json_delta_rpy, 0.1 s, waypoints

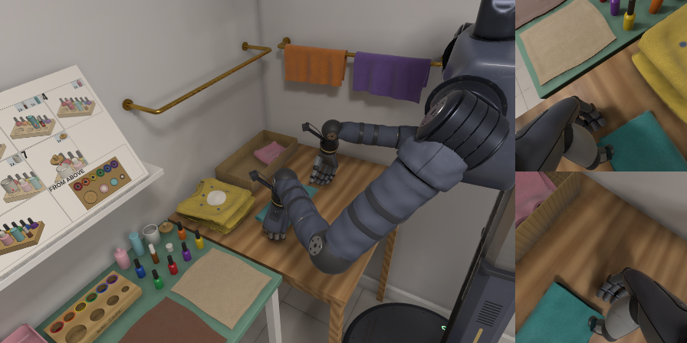R 480 -206 35, 22 55 -80, -2 -82 -57, 33, tips 15 23 124, 21 71 126, 4 71 125, -13 70 121, -28 73 109. L 505 64 36, 12 -58 -80, -14 -81 57, 32, tips 15 -23 124, 21 -70 125, 4 -70 125, -13 -70 122, -28 -73 109. Base. Camera 95 819 858, 43 -70 -58, -88 -47 -8

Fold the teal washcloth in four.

{"right": {"position": {"x": 13.5, "y": -4.1, "z": 20.0}, "rotation": {"roll": -6.6, "pitch": 1.8, "yaw": 1.2}, "thumb": {"thumb_x": -0.1, "thumb_y": -0.3, "thumb_z": 0.4}, "index": {"index_x": 0.1, "index_y": 0.2, "index_z": 0.1}, "middle": {"middle_x": -0.1, "middle_y": 0.4, "middle_z": 0.0}, "ring": {"ring_x": 0.0, "ring_y": 0.1, "ring_z": 0.0}, "little": {"little_x": 0.0, "little_y": 0.2, "little_z": 0.0}}, "left": {"position": {"x": -0.7, "y": 22.4, "z": 30.0}, "rotation": {"roll": -0.6, "pitch": -0.1, "yaw": -0.2}, "thumb": {"thumb_x": -0.1, "thumb_y": 0.3, "thumb_z": 0.0}, "index": {"index_x": 0.1, "index_y": 0.0, "index_z": -0.4}, "middle": {"middle_x": 0.2, "middle_y": -0.9, "middle_z": -0.1}, "ring": {"ring_x": 0.0, "ring_y": -0.1, "ring_z": 0.0}, "little": {"little_x": 0.0, "little_y": -0.1, "little_z": 0.0}}}
